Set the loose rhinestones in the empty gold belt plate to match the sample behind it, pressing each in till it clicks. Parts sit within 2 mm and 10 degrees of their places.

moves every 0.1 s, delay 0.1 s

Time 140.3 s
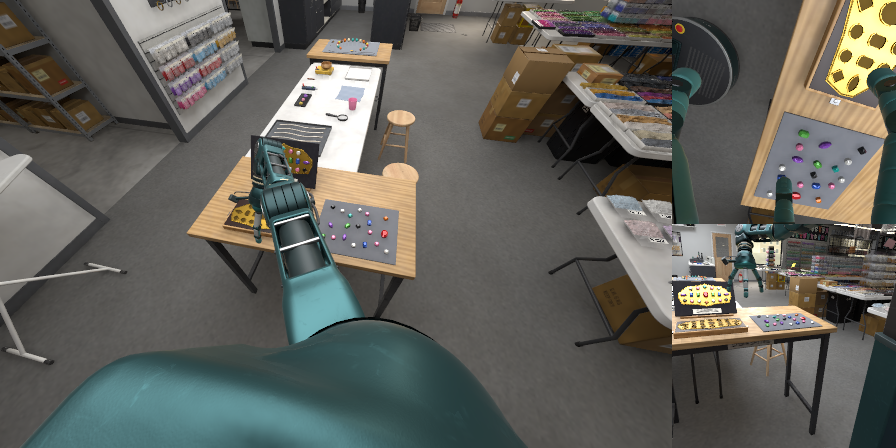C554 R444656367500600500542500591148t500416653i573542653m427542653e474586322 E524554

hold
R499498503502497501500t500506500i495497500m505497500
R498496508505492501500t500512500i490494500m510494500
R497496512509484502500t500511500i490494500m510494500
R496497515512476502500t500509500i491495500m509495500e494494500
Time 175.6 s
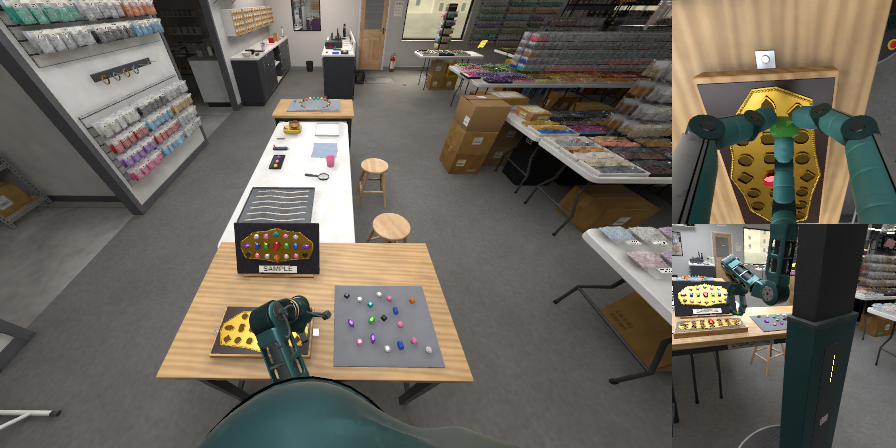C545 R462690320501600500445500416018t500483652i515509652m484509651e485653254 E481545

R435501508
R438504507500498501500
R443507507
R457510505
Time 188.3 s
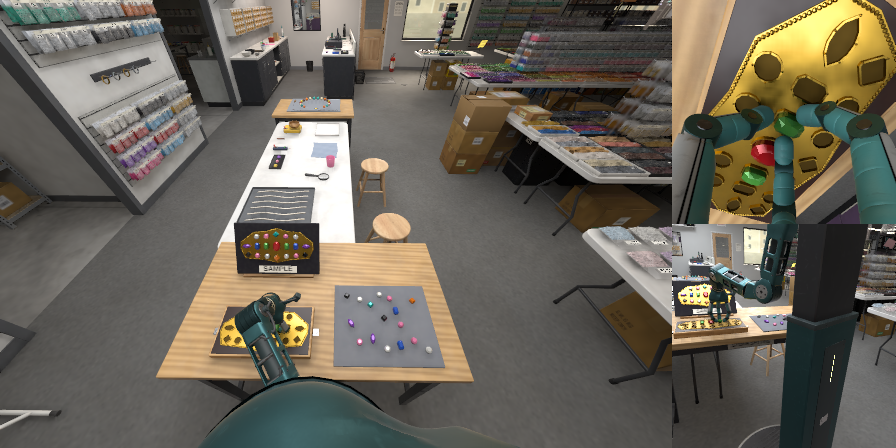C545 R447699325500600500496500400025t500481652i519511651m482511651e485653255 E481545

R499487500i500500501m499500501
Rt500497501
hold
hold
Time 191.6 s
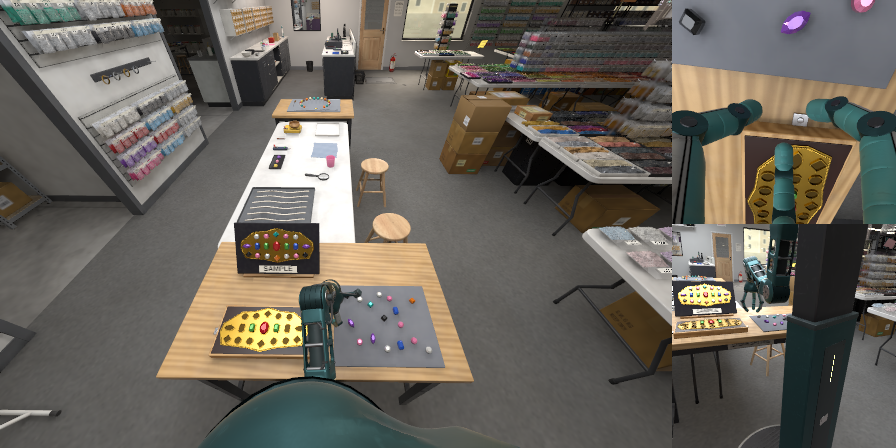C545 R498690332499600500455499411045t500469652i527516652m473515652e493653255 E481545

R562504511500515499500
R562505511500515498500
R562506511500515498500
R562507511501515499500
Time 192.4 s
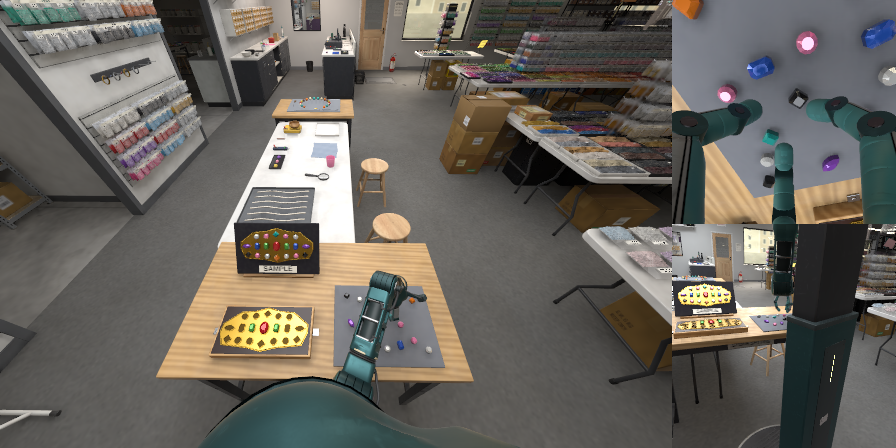C545 R548697340499600499422499437045t500469652i527516652m473515652e507648271 E481545

R523515505501505499500
R510510502
R503503501500501499500
hold
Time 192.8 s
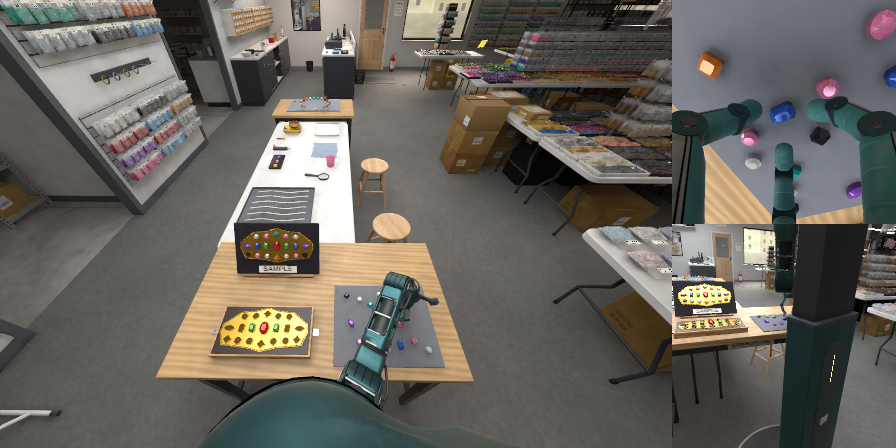C545 R554701341499600500419499441045t500469652i527516652m473515652e510647273 E481545

R499500501
R499502501t500503500i498499500m502499500
R499510501t500508500i493496500m507496500
R499518501t500512500i490494500m510494500
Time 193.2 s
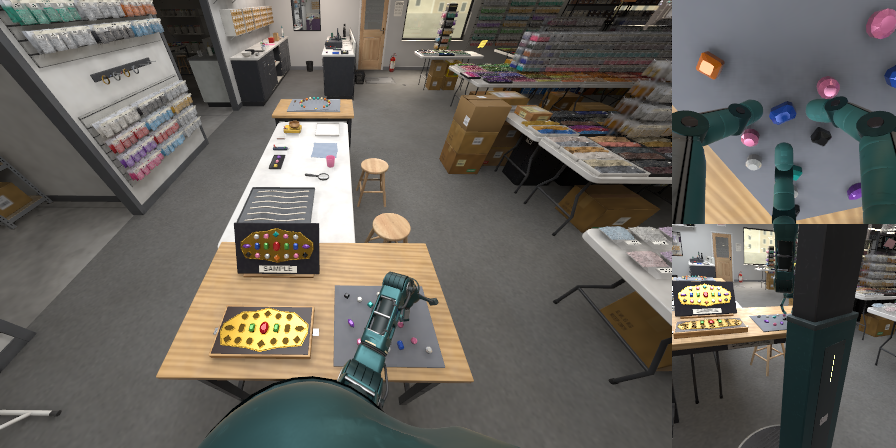C545 R554702342500600500419500441043t500471652i526515652m474515652e509647273 E481545

R499516500t500512500i490494500m510494500
R500509500t500502499i498499499m503499499
Rt500505498i493496497m507496497
Rt500508496i489494494m511494494
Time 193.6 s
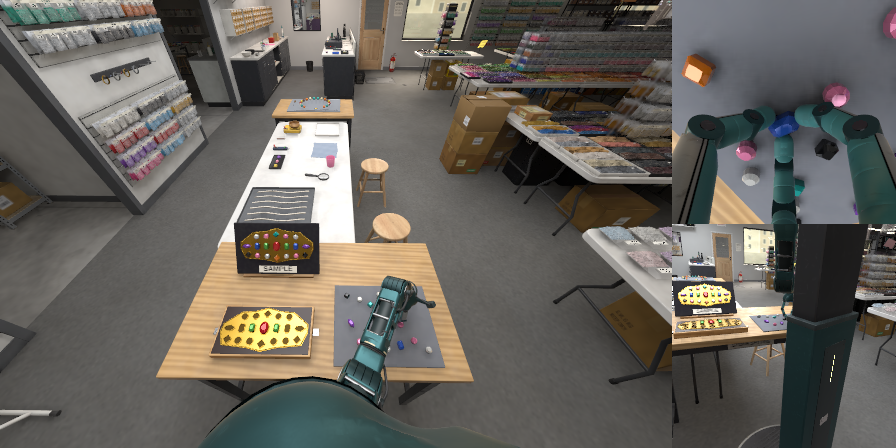C545 R554707342500600500419500441022t500481652i517510652m483510652e509647273 E481545

Rt500508497i490494496m510494496
R500500500
R499499500
R495491499t500507497m510494495
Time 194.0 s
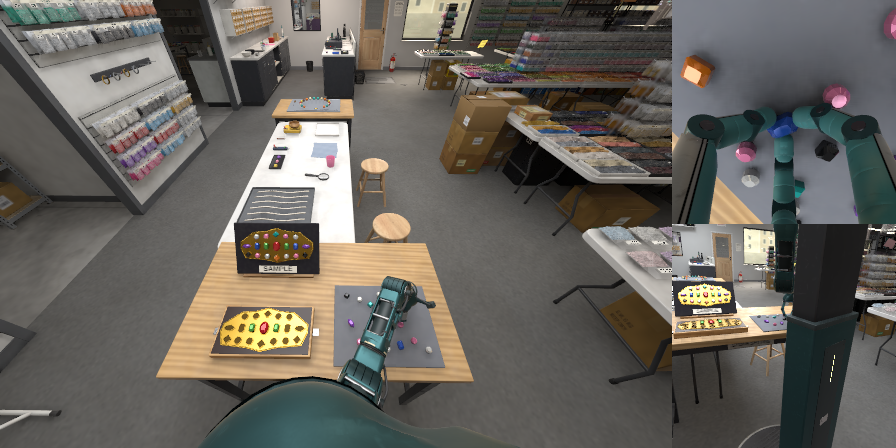C545 R554707342500600500419500441019t500483651i515509651m485509652e509647273 E481545

R488483498i491495496
R472477497t500508497
R456476495500501500500i490494495m511494494
R444479493t500509496i489494494m512493493
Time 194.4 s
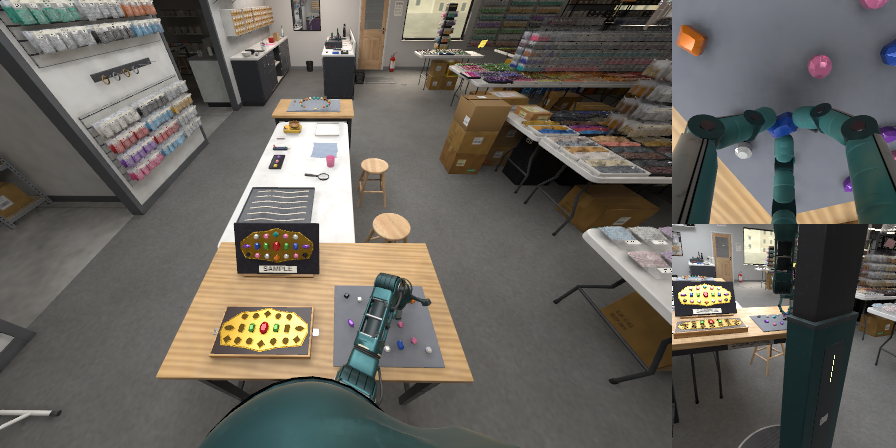C545 R546700341500600500419500441018t500483652i515509652m485509652e506648271 E481545

R439483492t500510496i488493494
R436487491
R435490492499501501500m512493494
R436493492
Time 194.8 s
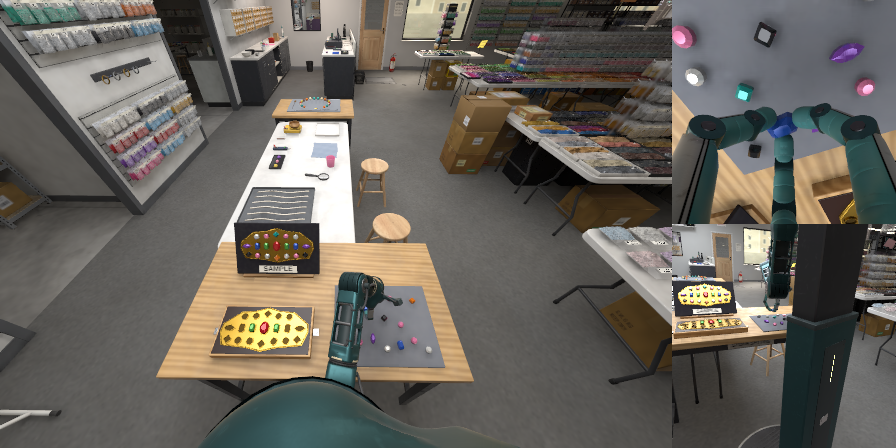C545 R517692337501600500419501442018t500483652i515509651m485509651e496651263 E481545

R436494492499501501500
R435495492500501501500
R434496492500502501500
R434497492
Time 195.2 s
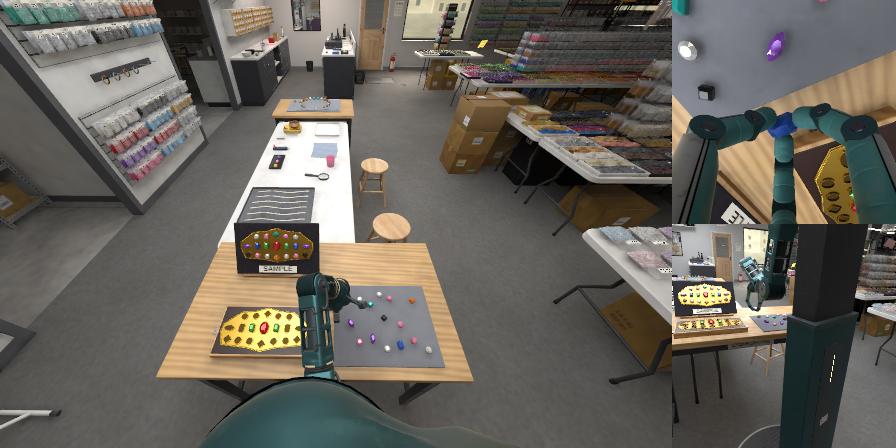C545 R491690334500600501418501443018t500483652i515509651m485509652e489652262 E481545

R434498492
R434499492
R434500492499501501500
R435500492
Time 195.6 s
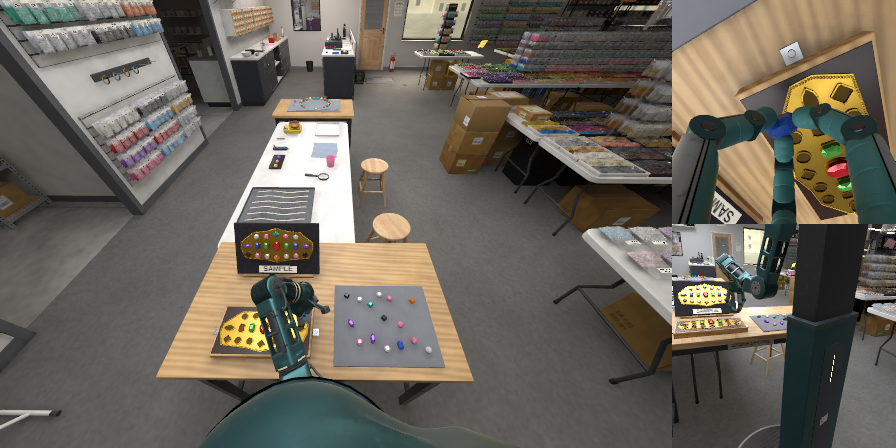C545 R467690331500600501417501444018t500483652i515509651m485509652e483651264 E481545

R435501492499501500500
R435502492
R435503492500501501500
R438504492
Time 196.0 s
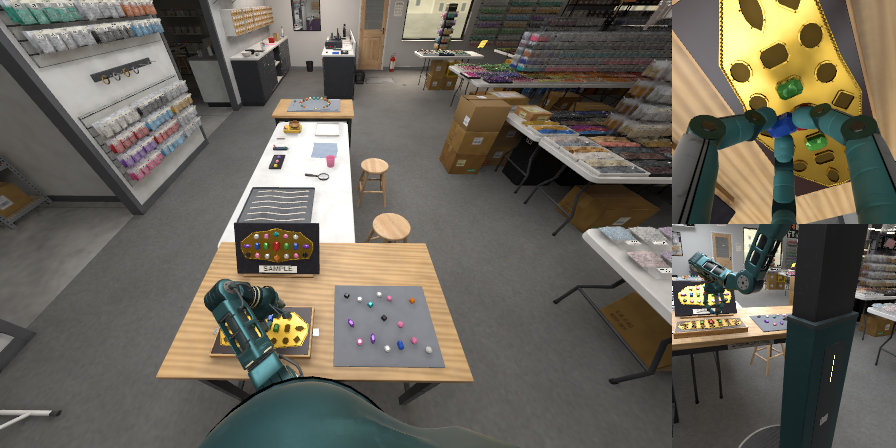C545 R436690327501600500416501445018t500483652i515509651m485509652e466645271 E481545

R443506493500501501500
R457508495
R472509496
R487506498
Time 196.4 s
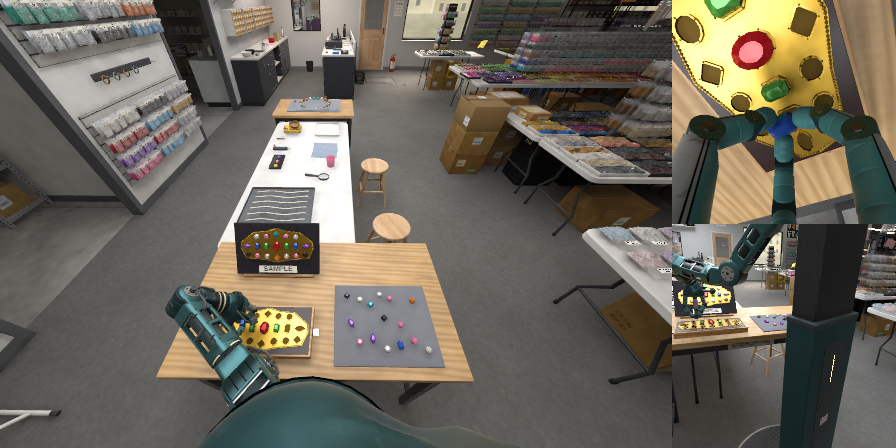C545 R419693325501600500416501446018t500483652i515509651m485509652e456639274 E481545

hold
hold
hold
R500509500499502500500
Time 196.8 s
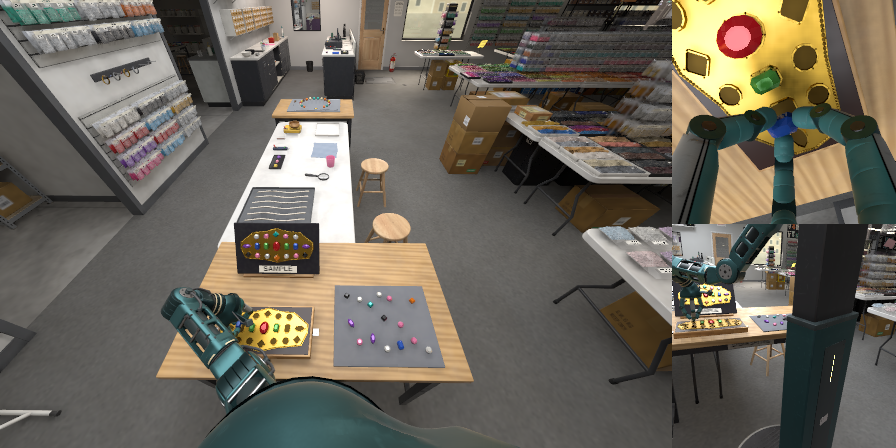C545 R416694324500600500416500446018t500483652i515509651m485509652e453637274 E481545

R500516500499503500500
R500515500500503500500
R500509501
hold
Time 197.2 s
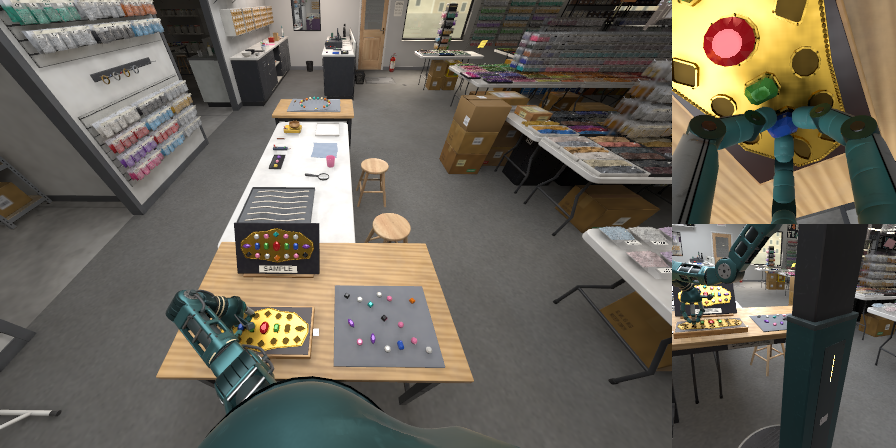C545 R417699324500600500414500449018t500483652i515509651m485509652e453637275 E481545

hold
Rt500510495i489494495m512492494
R500500500m512492494
Rt500508496i492495496m509494495
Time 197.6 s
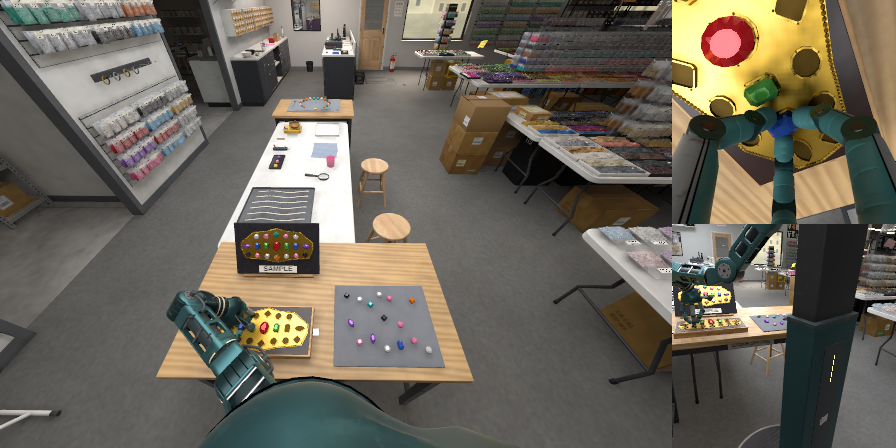C545 R417700324500600500414500449018t500483652i515509652m485509652e453637275 E481545

Rt500502499i497498499m503498499
R500501500t500499500i501500500m499500500
Rt500499500m499501500
R500501500t500498500i501501500m499501500
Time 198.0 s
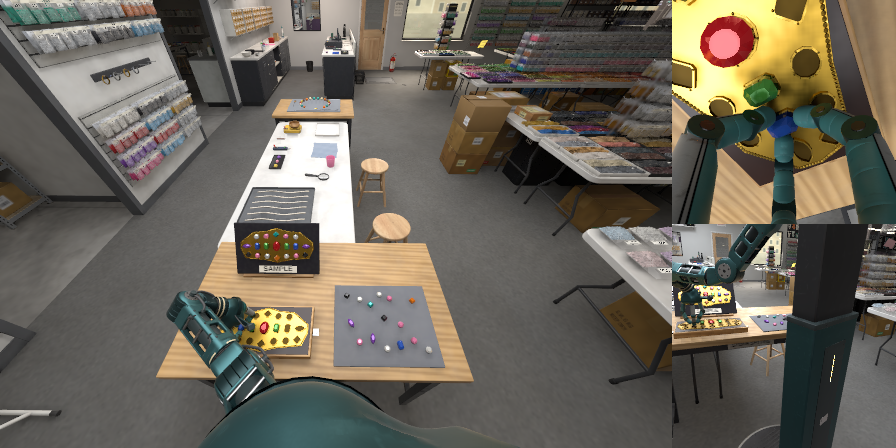C545 R417700324500600500414500449021t500481652i517510652m483510652e453637275 E481545

Rt500498500i502501500m498501500
R500500501t500498500
R500498500t500498500
R500495500t500498500
R500489500i501501500m499501500
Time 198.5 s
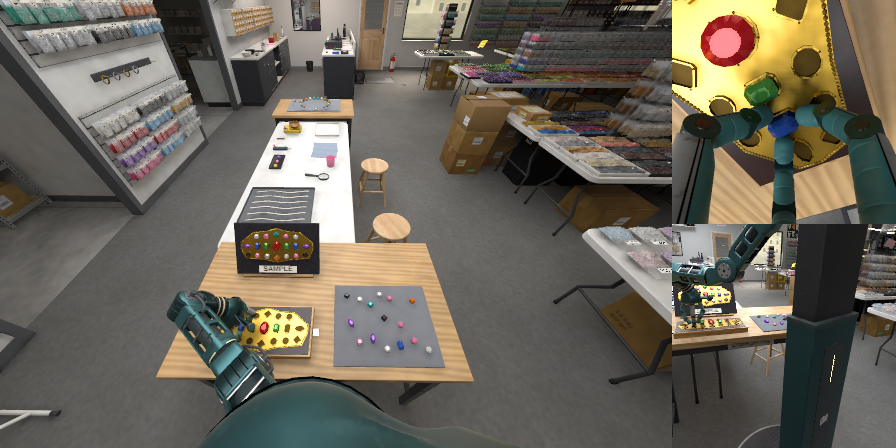C545 R417700324500600500414500449026t500479652i518510652m482511652e453637275 E481545

R500484500
R500488500
hold
hold
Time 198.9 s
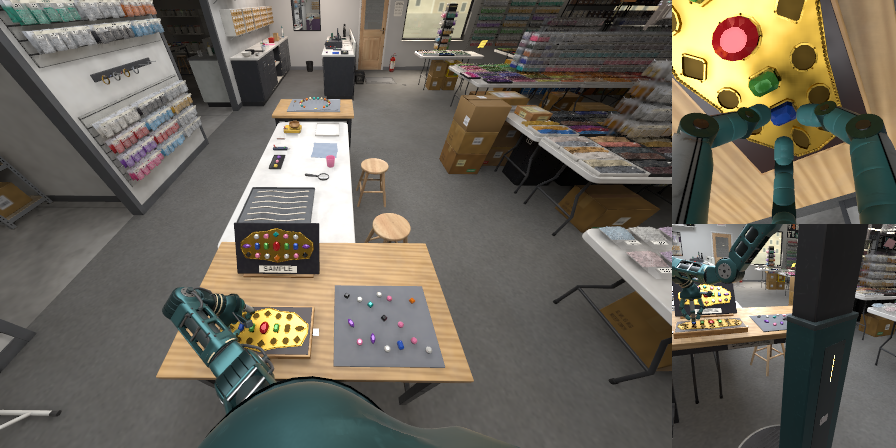C545 R417695324500600500414500449028t500478652i519511652m481511652e453637275 E481545

R500501500t500502500i498499500m502499500
R500501501t500504500i497498500m504498500
R500502501t500504500
Rt500504500i496498500m504498500
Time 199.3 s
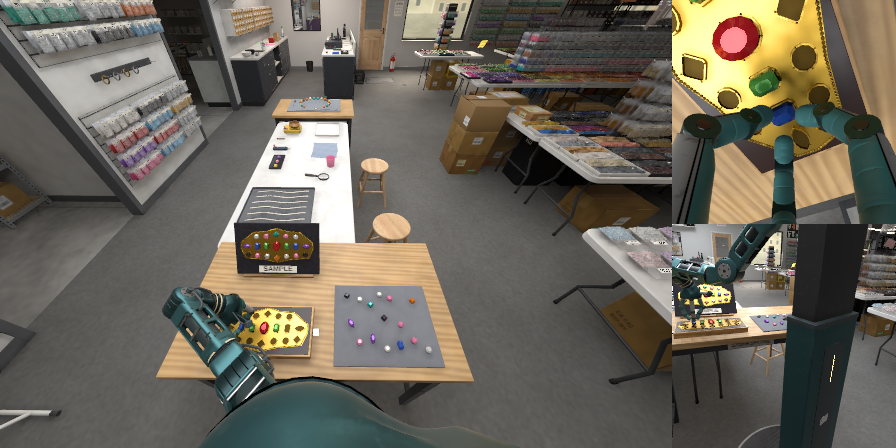C545 R417696325500600500414500449022t500481652i517510652m483510652e453637275 E481545

R500501501t500504500i496498500m504498500
R500501501t500504500i496498500m504498500
Rt500504500i496498500m504498500
R500502500t500504500i496498500m504498500
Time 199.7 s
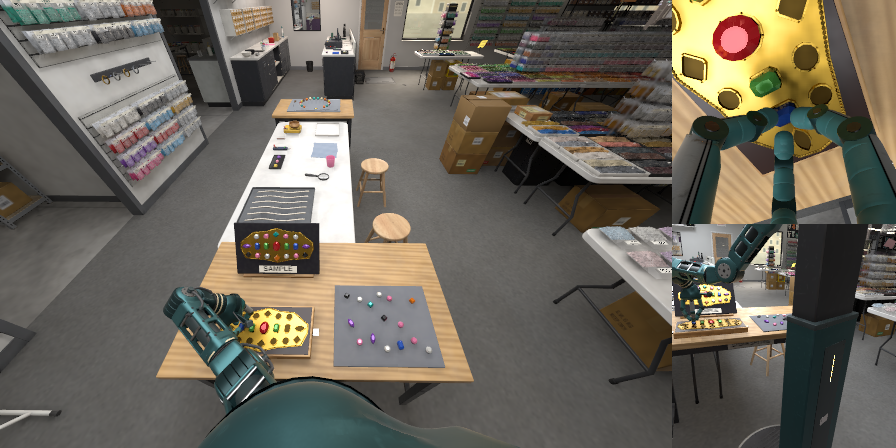C545 R417696325500600500414500449013t500486652i513508652m487507652e453636275 E481545

R500505500t500504500i496498500m504498500
R500508500t500504500i496498500m504498500
R500509500t500504500i500500501m504497500
R501512500t500504500i499500500m500500499
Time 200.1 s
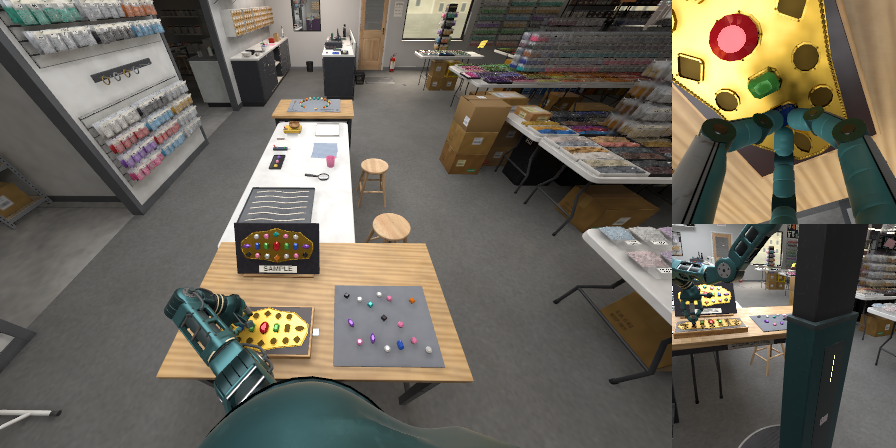C545 R416697325500600500414500449006t500490652i511506653m490506653e452636276 E481545

Rt500504498i493496496m507496496
Rt500505497i491495496m508495496
Ri491495496
hold
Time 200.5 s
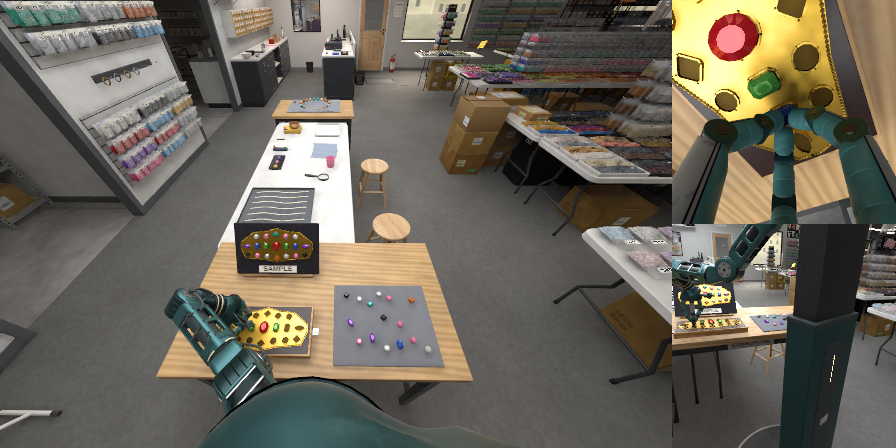C545 R416697326500600500414500449005t500491652i512507653m492505652e452636276 E481545

R501510500t500504498m507496496
R501504500t500498499i497498498m501500498
R502496500t500486500i507504499m490506500
R509490499t500479501i515508500m483510501
R518486498500499500500t500482501i516509501m483510501
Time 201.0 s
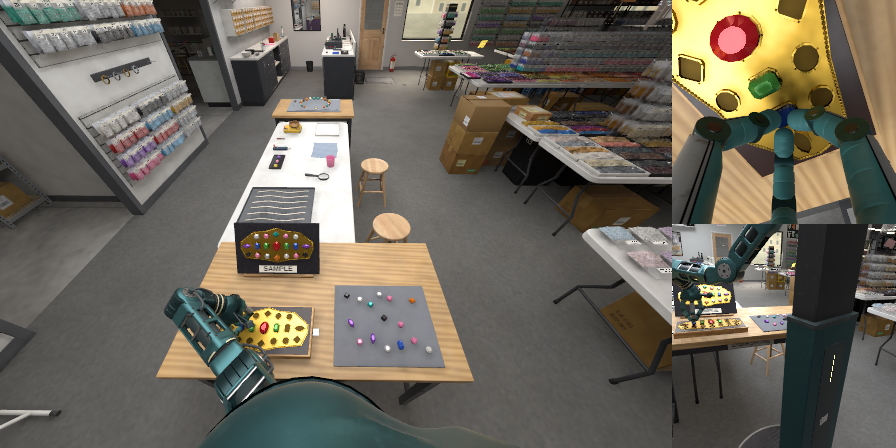C545 R417696325500600500414500449014t500483652i513508651m487507651e453636275 E481545

R535488496500497500500i510506501
R550490495500496500500m495503500
R559493494500497500500
R562495495500498500500
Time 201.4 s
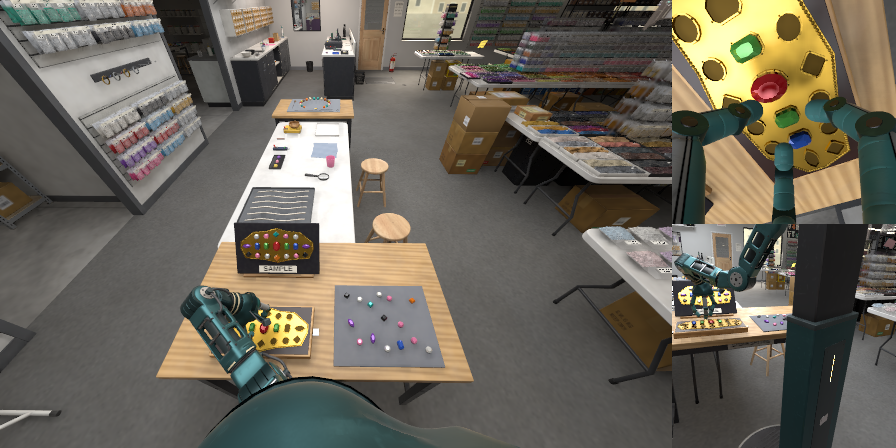C545 R433691323500600500416500446044t500470652i526515652m474515652e463643271 E481545

R563497495
R563498494
R563499494
R563500494500499499500
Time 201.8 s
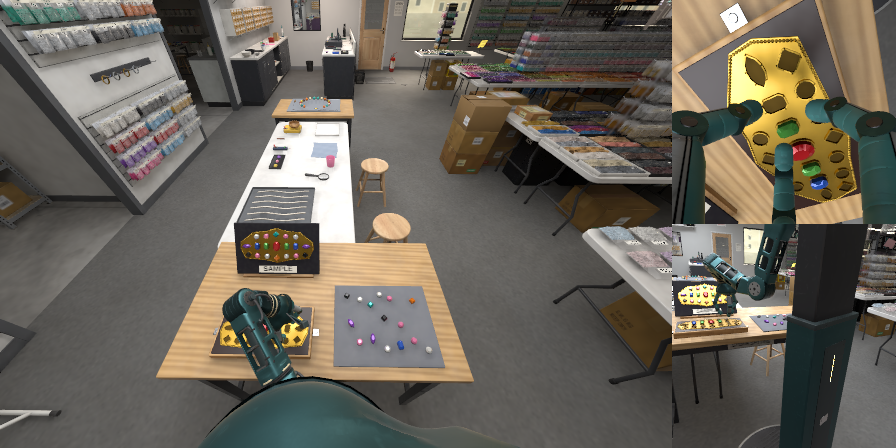C545 R462690320499600500417499445044t500470652i526515653m473515652e483652259 E481545

R563501494
R563501494500499499500
R563502495500498499500
R563503495
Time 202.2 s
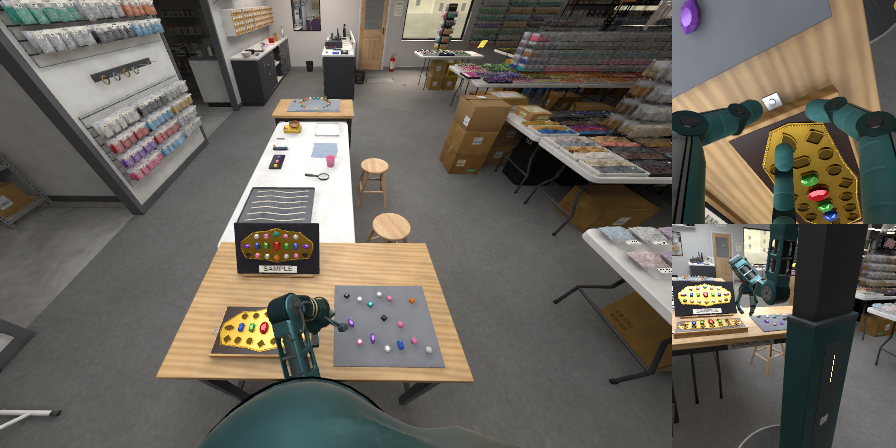C545 R489690318499600499418499443044t500470652i526515653m473515652e492654248 E481545

R562504494500498499500
R562504495
R563505495501498499500
R563506495501498499500
